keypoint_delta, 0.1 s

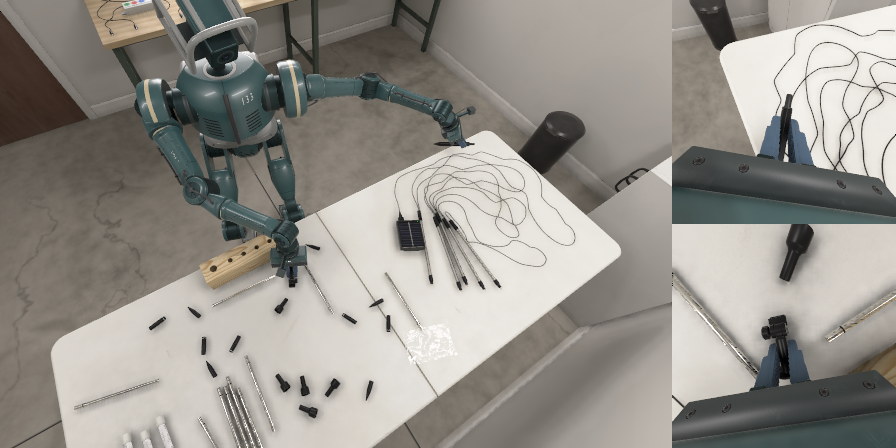R -109 1016 376, 2 98 -21, -100 0 -9, 13. L 557 952 923, 66 75 -1, -7 4 -100, 12. Base. Camera 1770, 3 87 49, 100 -4 0

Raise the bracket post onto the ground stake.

R500498499486500499511500502 L498500498501500511499500488 B500500500
